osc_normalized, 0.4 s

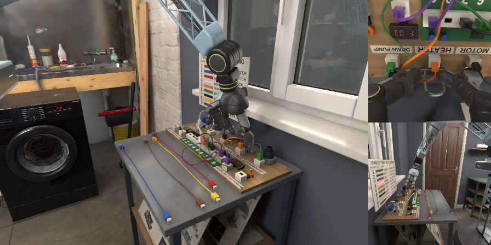R 839 -122 120, 29 8 -95, -4 100 7, 23, tips 0 -24 176, 30 125 157, 0 22 178, -30 124 157. Base. Camera 354 -707 447, 40 84 -36, 90 -44 -2

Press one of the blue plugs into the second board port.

[-0.073, 0.067, 0.325, -0.024, 0.012, 0.127, 0.81, 0.000, 0.023, -0.006, 0.000, -0.019, 0.018, 0.000, -0.037, -0.011, 0.000, -0.009, 0.013, 0.000, 0.000, 0.000]
